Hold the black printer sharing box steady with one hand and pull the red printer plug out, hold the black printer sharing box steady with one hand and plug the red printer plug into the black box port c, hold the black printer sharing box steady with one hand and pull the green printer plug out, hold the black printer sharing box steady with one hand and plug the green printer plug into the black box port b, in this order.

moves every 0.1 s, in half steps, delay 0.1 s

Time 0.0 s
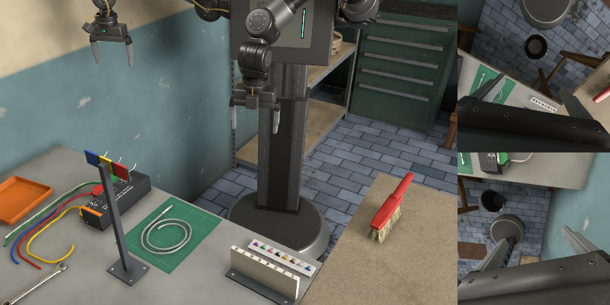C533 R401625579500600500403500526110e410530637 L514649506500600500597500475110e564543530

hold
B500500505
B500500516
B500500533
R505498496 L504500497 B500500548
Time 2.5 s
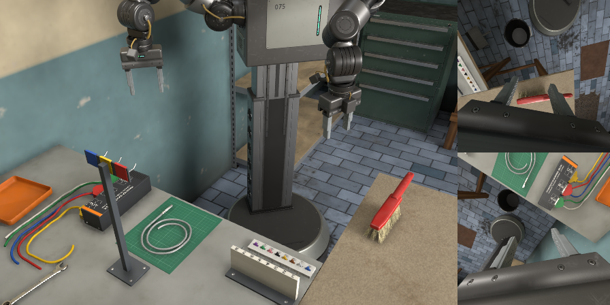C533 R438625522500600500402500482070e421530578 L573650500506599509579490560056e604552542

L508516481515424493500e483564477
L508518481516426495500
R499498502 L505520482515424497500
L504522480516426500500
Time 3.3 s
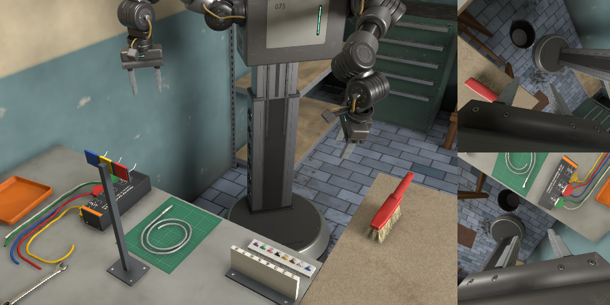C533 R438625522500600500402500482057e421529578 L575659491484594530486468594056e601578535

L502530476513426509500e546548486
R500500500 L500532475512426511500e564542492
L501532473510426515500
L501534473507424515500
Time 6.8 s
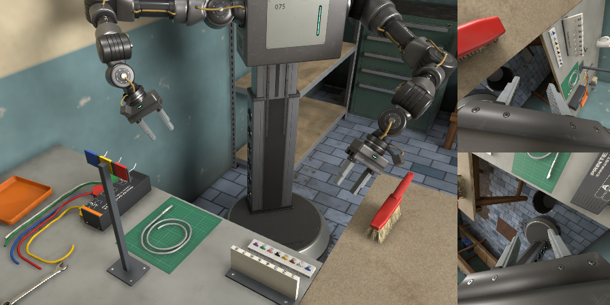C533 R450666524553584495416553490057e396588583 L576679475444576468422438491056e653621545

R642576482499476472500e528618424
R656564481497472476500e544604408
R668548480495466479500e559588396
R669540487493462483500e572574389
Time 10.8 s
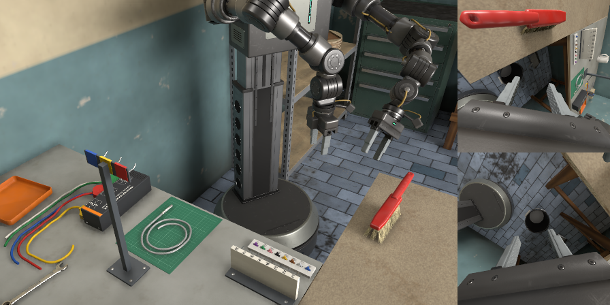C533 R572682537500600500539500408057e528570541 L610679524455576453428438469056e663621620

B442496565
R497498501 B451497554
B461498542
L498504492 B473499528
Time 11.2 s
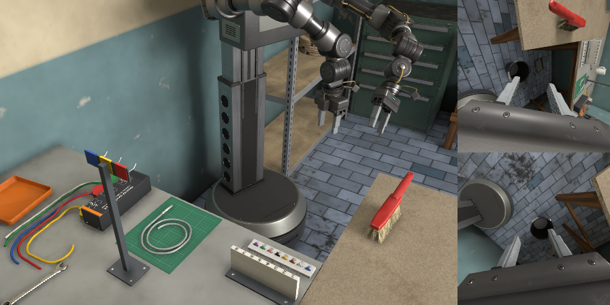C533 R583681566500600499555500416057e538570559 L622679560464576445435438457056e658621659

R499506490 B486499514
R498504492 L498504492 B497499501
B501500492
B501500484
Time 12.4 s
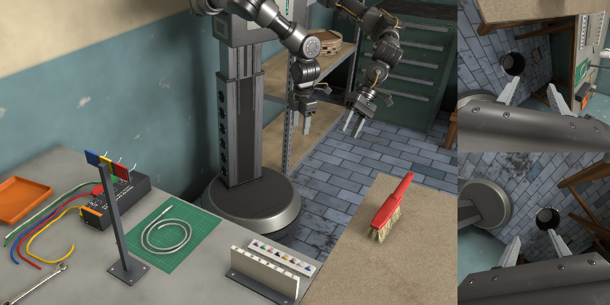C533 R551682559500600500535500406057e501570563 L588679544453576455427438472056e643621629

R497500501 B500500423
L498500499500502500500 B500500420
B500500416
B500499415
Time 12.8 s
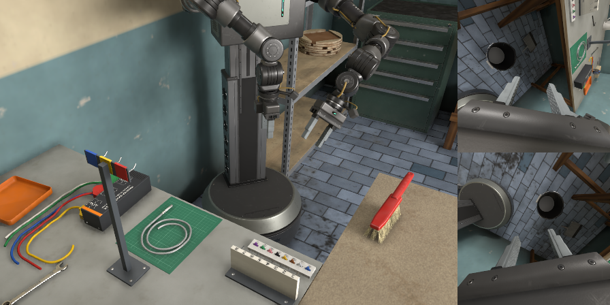C533 R520682556500600500513500401057e472570571 L553679533444576467422438490056e625621602

B500499415
B500499415
B500499415
B499499418
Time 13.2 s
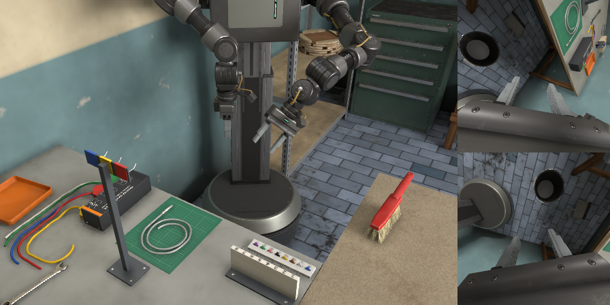C533 R487682561500600500488500401057e444570587 L512679531438576482422438510056e600621580

B499499418
B500499424
B500499428
B500499432
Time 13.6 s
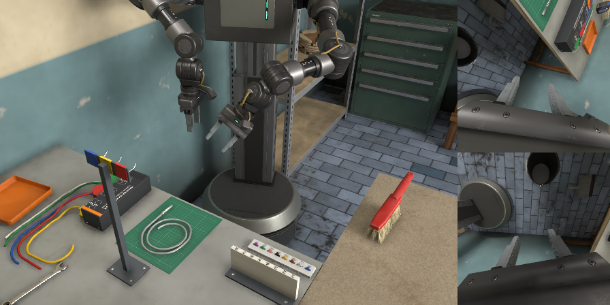C533 R457682573500600500466500406057e422570608 L476679538435576497426438527056e573621565

B500499437
L502500501 B500499444
B499499451
R503498499 B499499459
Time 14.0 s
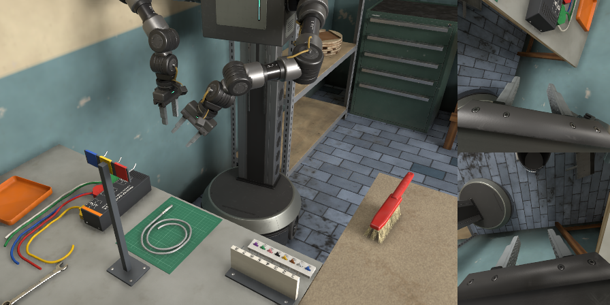C533 R437682586500600500449500414057e410570626 L449679548436576509432438540056e550621559

B499499467
B500499474
R503500499 L504500497 B500499482
L504500497500498500500 B500499491
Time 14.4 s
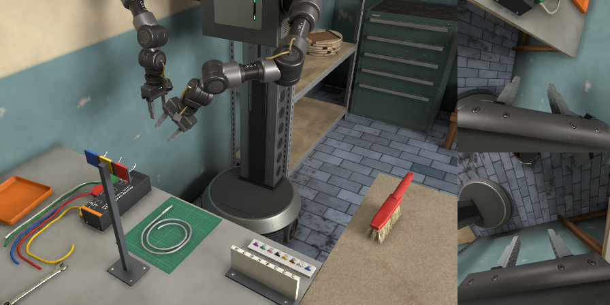C533 R428682595500600500441500419057e405570635 L436679556437576514436438546056e540621557

R503500499
hold
hold
R500500500
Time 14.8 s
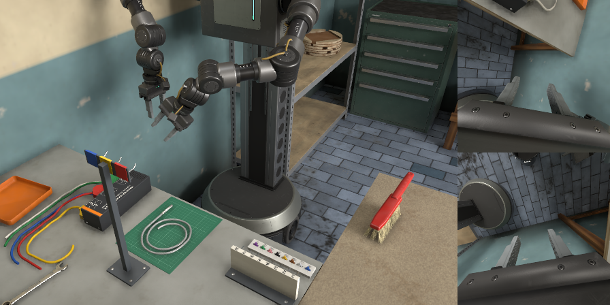C533 R428682596500600500441500419057e405570636 L436679556437576514436438546056e540621557

hold
hold
R500500500
hold
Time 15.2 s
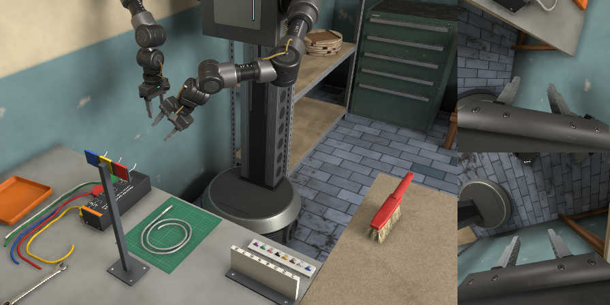C533 R428682595500600500441500419057e405570636 L435679556437576514436438546056e540621557

hold
hold
B501500500
B506500501
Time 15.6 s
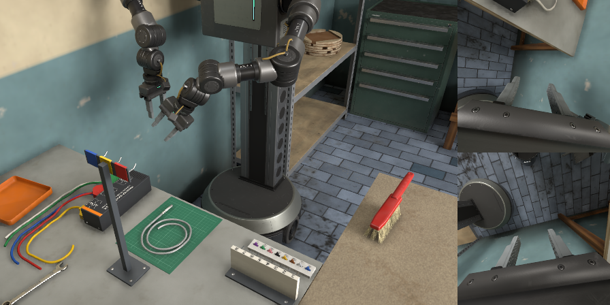C533 R428682595500600500441500419057e405570636 L435679556437576514436438546056e540621557

B515500503
B526500507
B536501513
B545501516
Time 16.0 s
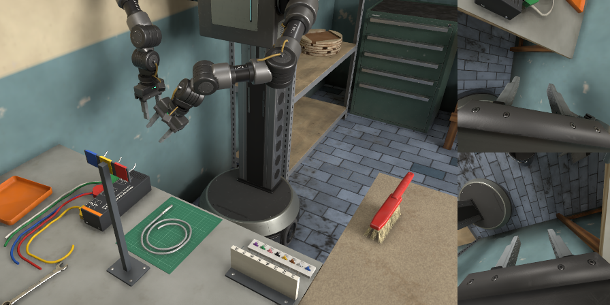C533 R422681588500600500440500420057e399570628 L430679549437576514436438547056e534621548

B553502516
B559502516
B563502516
B565502514
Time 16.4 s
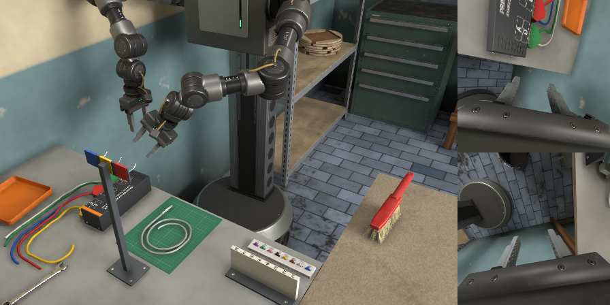C533 R413682564500600500443500418057e389570604 L422679525436576513435438544056e526621528

B567503514
B566503513
B563502510
B557502507
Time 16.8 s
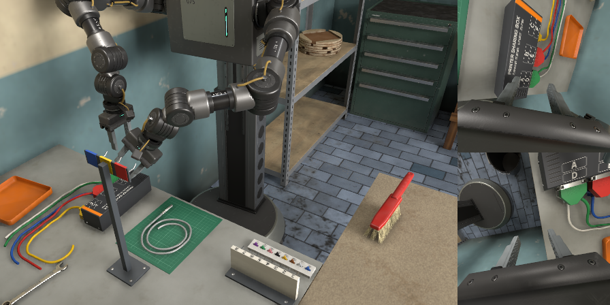C533 R403682536500600500446500416057e377570575 L413680498436576510433438542056e517621505

B550502506
B543502505
B535502502
B525501500
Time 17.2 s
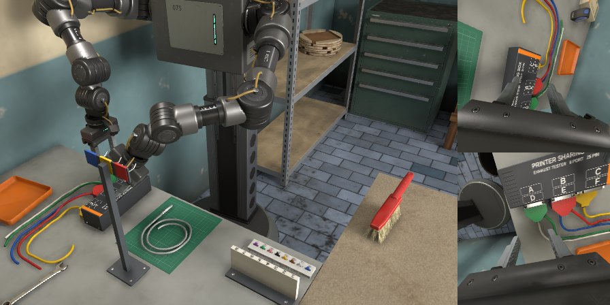C533 R397682517500600500448500414057e370570556 L408680479436576509432438540056e512621489

B514501498
hold
hold
hold
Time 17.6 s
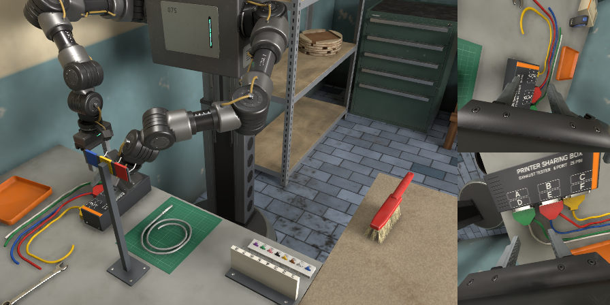C533 R394682515500600500448500415057e368570553 L405679477436576509433438541056e509621486

hold
hold
hold
hold
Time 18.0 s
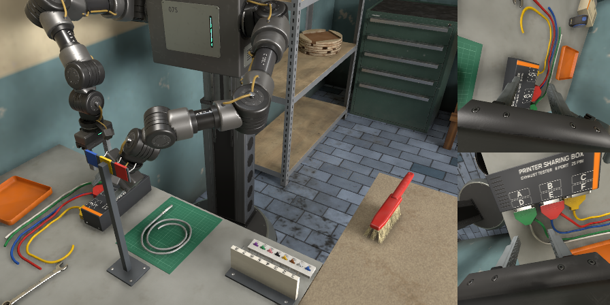C533 R395682515500600500448500415057e368570553 L406680476436576509432438540056e510621486

hold
hold
hold
R498504492 L498512499 B500500500
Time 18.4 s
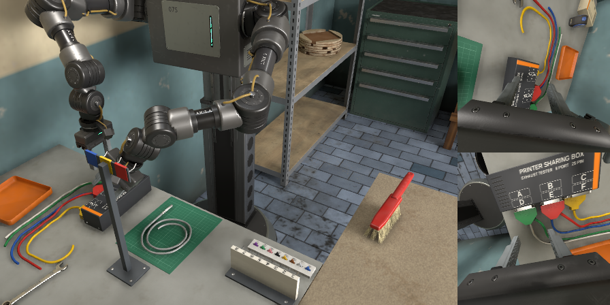C533 R395682515500600500448500414057e369570553 L406679477436576509432438540056e510621486

R495506484e500518496 L497526501
R495510477e496530495 L498542504
R493516471e497540494 L498552504
R493522471e499542493 L498556504
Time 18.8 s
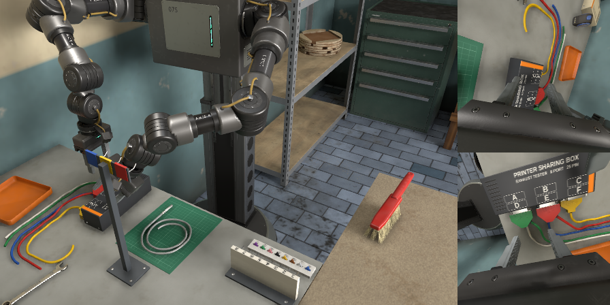C533 R394684511500600500448500414057e368575552 L406687477436576509432438540056e509625488

R493524471e502546492 L497550501
R493524471e501544494 L497538501
R494524474 L499526502
R495524477 L501520503
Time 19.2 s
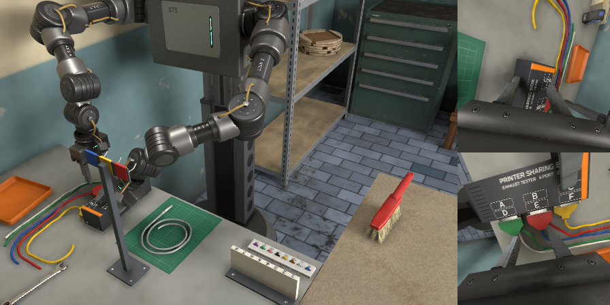C533 R392689505500600500448500414057e369584550 L405695477436576509432438540056e507629490

R495524479e512528491 L500518500
R497518485e503530495 L500518500
R497514489e501526498 L500520500498500499488
L500528500
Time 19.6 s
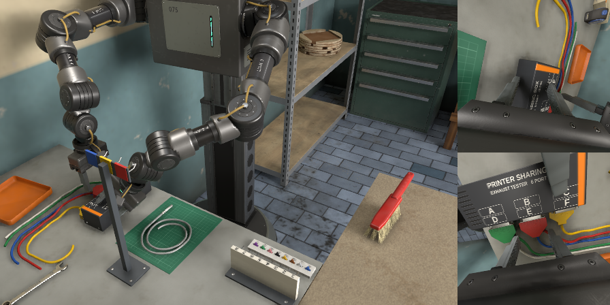C533 R392692502500600500448500415057e371590549 L405697477434575509434437541054e507631491

L503536499
L502538501500500496500
hold
L500538500499500493491
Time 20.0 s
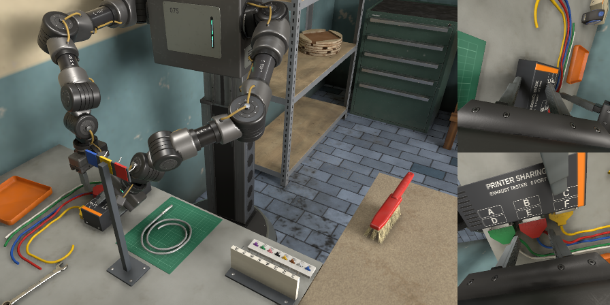C533 R392693502500600500448500414057e371590549 L405697477433574509435436540050e508632490

L500538500499500493500
hold
hold
R496504495 L499538502
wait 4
R494506494
R491508491
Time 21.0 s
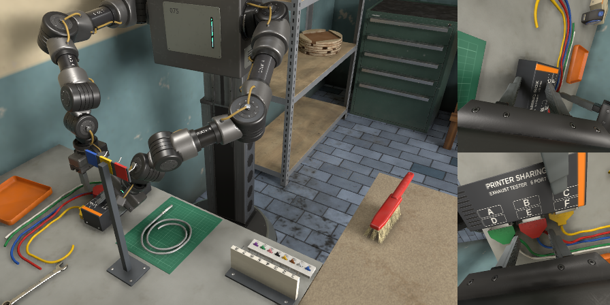C533 R392693502500600500448500414057e371590549 L405697477433574509435436540050e508632490

hold
hold
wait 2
R494508494
R494512494501500498500
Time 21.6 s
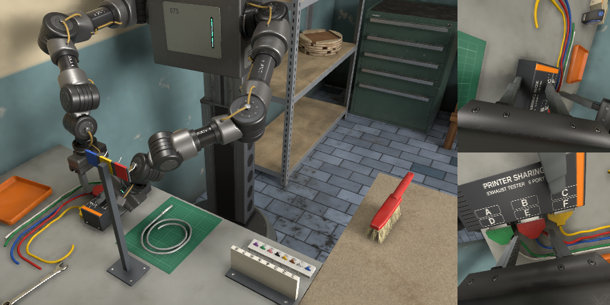C533 R391693501500600500448500414057e371591549 L405697477433574509435436540050e508632490

R496514495
R498512495
R502510492
R506506489
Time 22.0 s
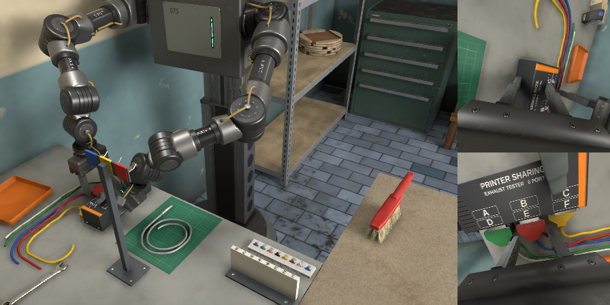C533 R392695501500600500448500414057e372592549 L405697477433574509435436540050e508632490

R507504488
R506506489
R506510489497500494500
R505512491495500488500
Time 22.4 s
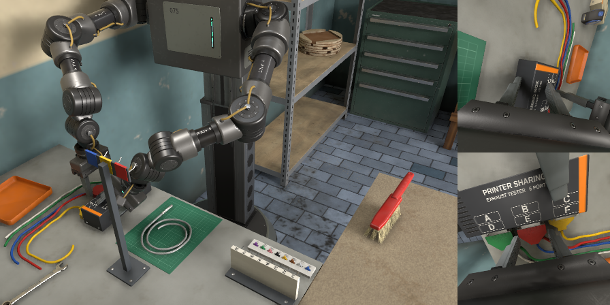C533 R394695499501600499448500414057e373593548 L405697477433574509435436540050e508632490

R502512492493500485500
R502512492491500484500
R503512490491502484500
R503512490489500483500
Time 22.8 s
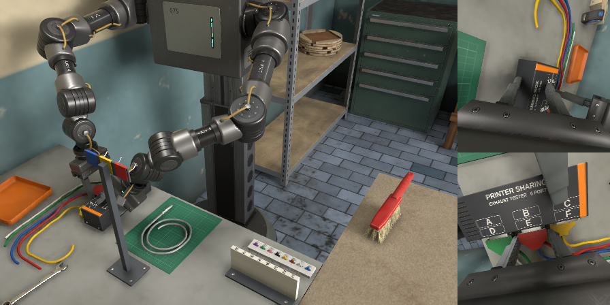C533 R395697499512599493448500415057e366596552 L405697477433574509435436540050e508632490

R502512492489500483500
R499512493491500484500
R497510494495500488500
hold
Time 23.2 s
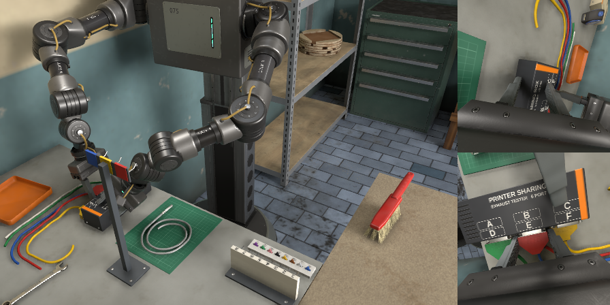C533 R396698498522597487448500414057e360599556 L405697477433574509435436540050e508632490

R496506495
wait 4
R497506496
hold
hold
R497504494500500500483 L499540502
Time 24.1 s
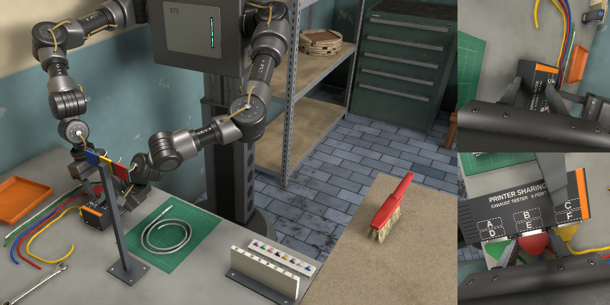C533 R396699498522597487448500415057e360599556 L405697477433574509435436540050e508632490

L499546502
R494504494 L499552502
R492504498
R488504500 L500552500
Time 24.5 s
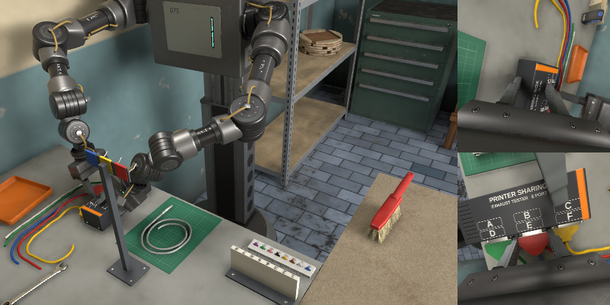C533 R396699498522597486448500415054e360599556 L405697477433573509435436540050e508632491

R483504502 L502552501
R478504506 L503552499
R473504508
R469504511
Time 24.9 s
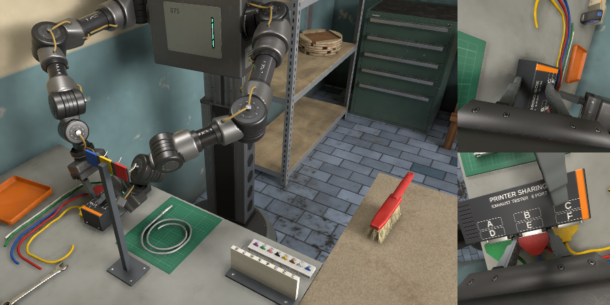C533 R396699498523596485448500414054e359599557 L405697477432573510436434540050e508632491

L503552499497500489504
hold
R473504508 L502552501
hold
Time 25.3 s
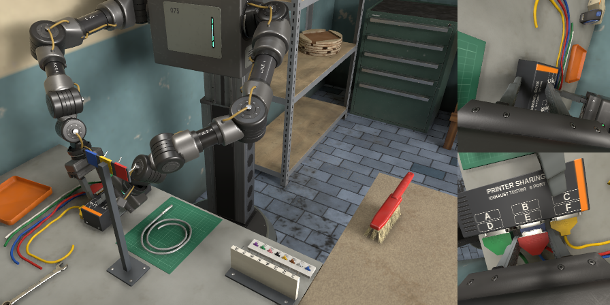C533 R393698500522596485448499415054e357599558 L405697477432572510436434540050e508632491

R493506496 L502552501498498487500
hold
hold
R484506484 L499552502
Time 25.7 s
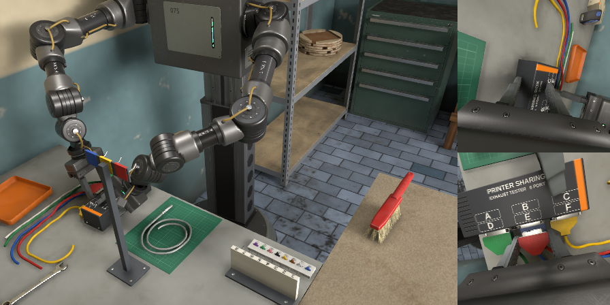C533 R393698500522596486448499415054e357599558 L405697477432572510436434540050e508632491

R473506467 L498552504
R464506444
R460508431
R465506435
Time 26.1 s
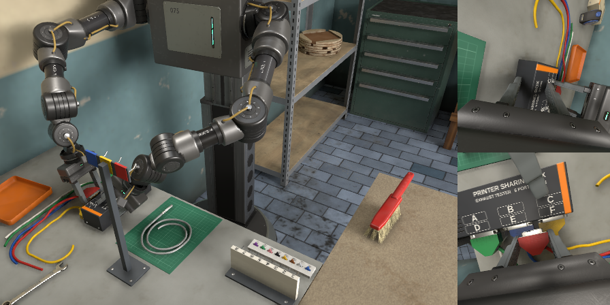C533 R388698491522597487448500414054e363601554 L405697477431572510436434540050e508632491

R477504451
R489506471
hold
hold
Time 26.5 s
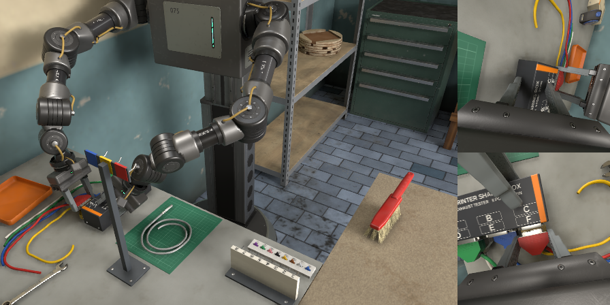C533 R386698485522597486448500415054e369602551 L405697477431572510436434540050e508632491

hold
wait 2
R492508493
hold
R492508493
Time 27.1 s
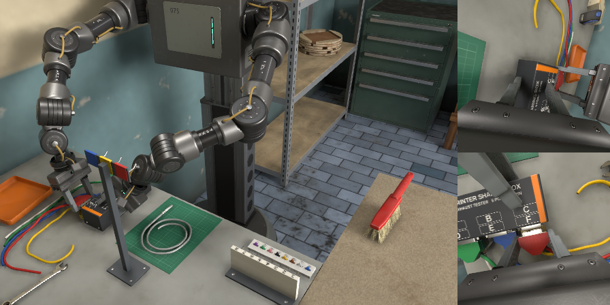C533 R386698485522597486448500415054e369603551 L405697477431572510436434540050e508632491

hold
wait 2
R497506494502500501500
R498506495
R503506490
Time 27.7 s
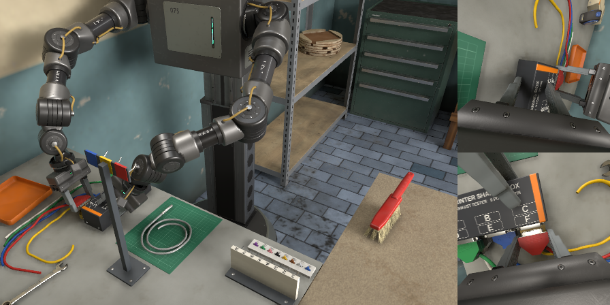C533 R386698485521597487448500415054e370602550 L405697477431572510436434540050e508632491

R507508488501502498500 L496552503
R510508485
R513508484500500496500 L495552504
R515508481498494495500
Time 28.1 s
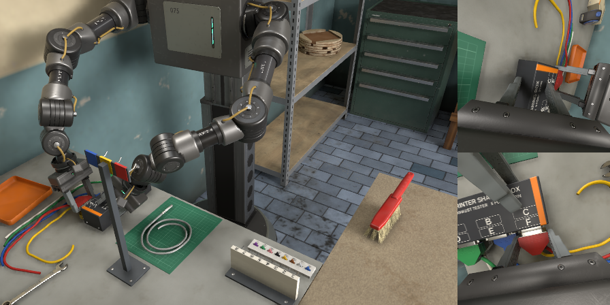C533 R387698485521597487447500415054e372603549 L405697477432572510436434540050e508632491

R518508480497492494500 L493552505
R518506480498500495500
R519506481498508495500
R520506479498502495500 L493552505
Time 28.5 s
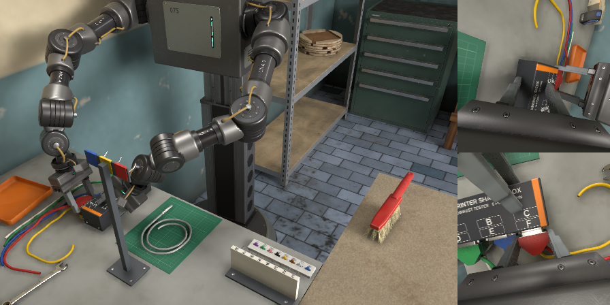C533 R387698484521597487447500415054e372603549 L405697477432572510436434540049e508632491

R519506478497492494500
hold
R520508479497498496500
R517506482497502496500 L493552505
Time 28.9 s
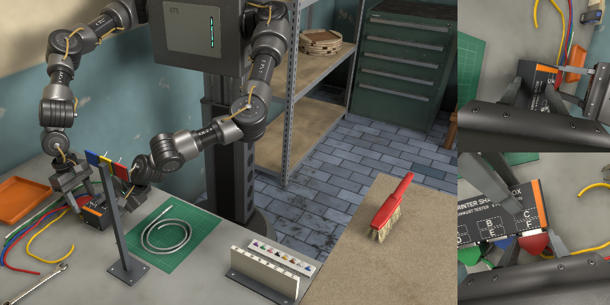C533 R388698484522597487448500414054e373603549 L405697477432572510436434540049e508632491

Re501496498
hold
hold
hold
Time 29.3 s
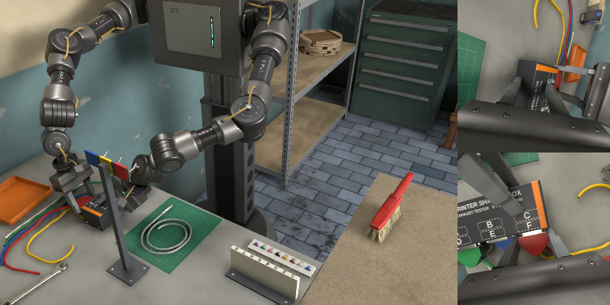C533 R388698484521597487448500415054e372603549 L405697477432572510436434540049e508632491

R509506487499500497500 L495552504
R503506490501500498500 L496552503
R497506494
R493506496502500501500 L499552502
R492506498
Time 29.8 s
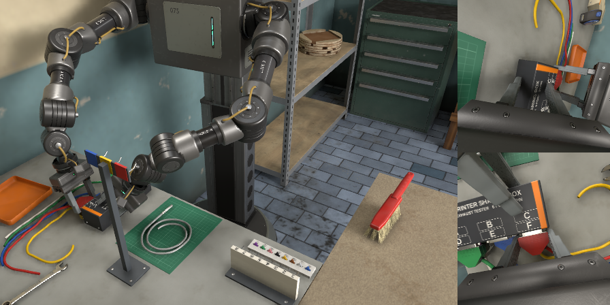C533 R388698484521597487448500415054e372602549 L405697477432572510436434540049e508632491

hold
R490506497 L499552502
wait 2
R490506497500500500510
R493506496500500500504
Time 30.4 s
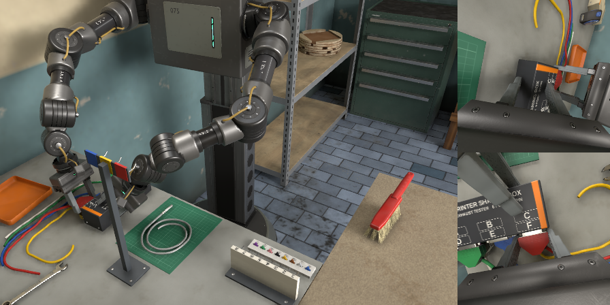C533 R388698484521597487448500415054e372602549 L405697477432572510436434540049e508632491

hold
R494504494 L499552502
R491500495
R489494496503500499500 L499548502498500487510
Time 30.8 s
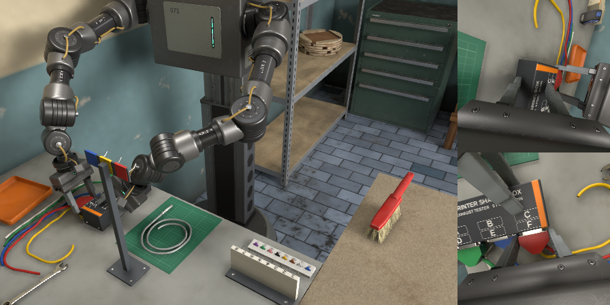C533 R388698484520597487448499415058e372602549 L405697477432572510436434540049e508632491

R484482500 L499532502498500487506
R485474503501500498504 L500512500
R499476515 L495492504
R514482533 L506484506
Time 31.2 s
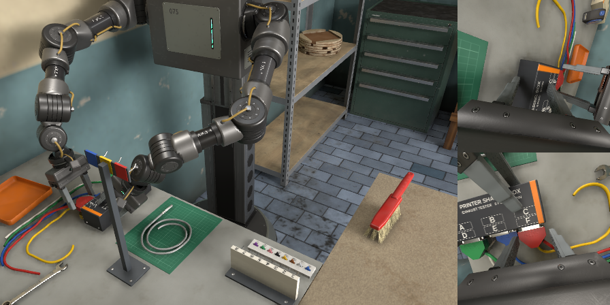C533 R386693485521597488447501415062e367597551 L406697477434575510434437540055e508631490

R533486552 L520478529
R543488567e454476530 L537484550
R553490574e456482531 L541498566
R550496571499500497500e462488527 L535508565
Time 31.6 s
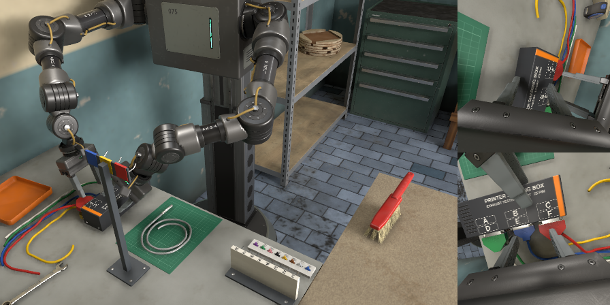C533 R394690498521597487447500415062e358592557 L411694485436576509433438541055e516633489

R545504568 L520520547
R538508564 L504526525500502500500
R529510550 L498530508
R520510534501500498500 L499530502500500500488
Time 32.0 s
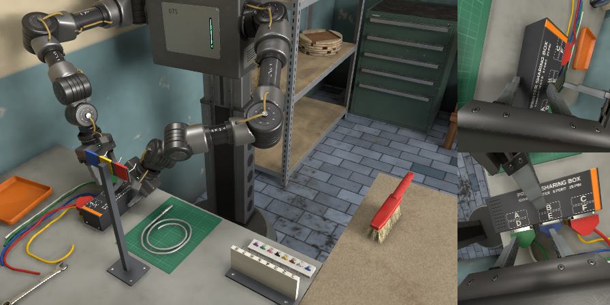C533 R402691510522597487447500415062e353593561 L414697492435575509434438541056e520636490

R510508515 L502538501
L502546501
R497506496 L502548501
hold
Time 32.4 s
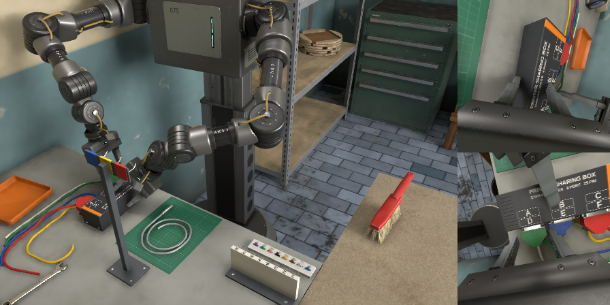C533 R404692513522597487447500415062e353594562 L414697492433573509435436541053e521637491

hold
hold
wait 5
R496502495
hold
